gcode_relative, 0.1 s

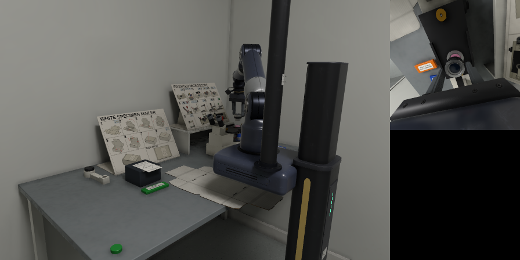R 467 -475 998, -1 -4 -100, 100 -1 -1, 54. Base. Camera -438 935 1265, 65 -73 -22, -74 -67 2

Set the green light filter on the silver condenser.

G91 G1 X-0.1 Y2.1 Z13.0
